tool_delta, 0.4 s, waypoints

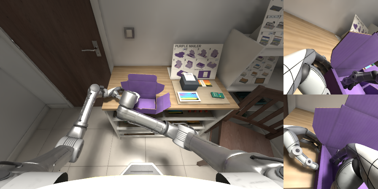R -81 600 417, -23 97 4, 41 6 91, 89, tips 10 -1 135, 24 105 136, 7 104 136, -12 102 131. L -109 601 482, 86 36 -36, -32 -16 -93, 64, tips 12 -10 134, 24 -90 135, 7 -90 135, -11 -90 131. Base. Head 0 50. Camera 1471, 0 77 64, 100 0 0

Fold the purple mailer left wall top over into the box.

R501497511526500490479t500513501i500492501m500496500r500498500 L500501501502501499497t500498500i501499500m500502500r500502500 B500500500 E501500
